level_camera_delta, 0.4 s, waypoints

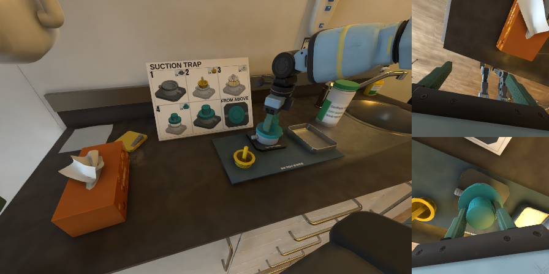R 240 320 484, 0 100 0, 65 0 76, 53. L -350 206 88, 0 100 0, 92 0 40, 110. Base. Camera 1308, 0 62 79, 100 0 0

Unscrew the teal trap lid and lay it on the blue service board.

R500500500500488500482 L501500500 B500500500
